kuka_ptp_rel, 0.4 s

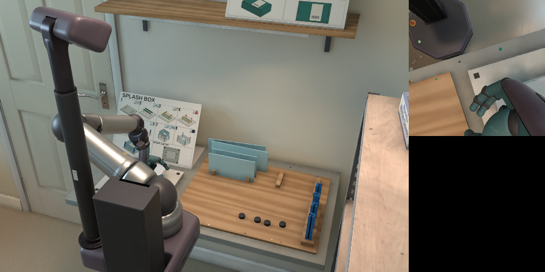R joints -80 66 -65 98 -132 -60 57, 447 177 157, 38 -70 -61, -43 45 -78, 27, tips 15 26 124, 23 68 125, 6 68 126, -10 40 66, -21 39 59. Torso joints 787. Base. Camera -816 -474 1202, 80 30 -53, 35 -94 -1

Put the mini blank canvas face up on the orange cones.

PTP_REL {A1 -12.19, A2 3.78, A3 0.92, A4 2.10, A5 -3.33, A6 10.11, A7 -5.14}
GRIP(27.4)
